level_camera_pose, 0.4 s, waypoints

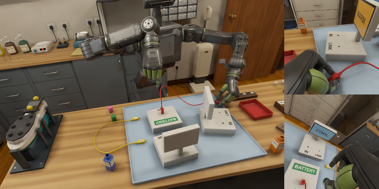R 31 373 621, 1 100 0, -4 0 -100, 17, tips 15 24 124, 15 69 126, 7 43 74, -10 40 66, -22 39 60. L 349 579 709, -59 80 -11, -18 0 98, 2, tips 17 -34 124, 16 -57 126, 6 -45 63, -10 -43 56, -22 -42 51. Base. Camera 612, -5 57 82, 100 9 0
R508593405501600500496500400017t500500500i500500500m500500500r500500500l500500500 L587645427441580489482500598002t500500500i500500500m500500500r500500500l500500500 B500500500

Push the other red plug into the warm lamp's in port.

R508593405501600500496500400016 L588644428451586491482500598000t501491498i502509497l501500500
